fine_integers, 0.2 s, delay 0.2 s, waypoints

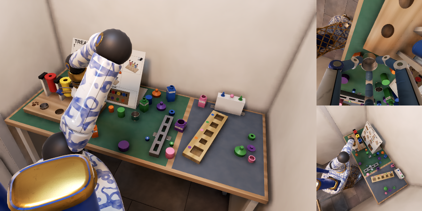R 393 -98 112, 0 -1 -100, 71 -71 1, 36, tips 0 -26 146, 22 13 146, -23 13 146. Base. Camera -436 -75 838, 69 -31 -66, -38 -93 5
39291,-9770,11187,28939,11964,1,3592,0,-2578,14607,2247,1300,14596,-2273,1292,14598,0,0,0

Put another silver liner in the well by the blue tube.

45876,-3706,8469,28688,12811,214,2163,0,-1940,14435,1392,794,14232,-1598,934,14331,-1,12,5
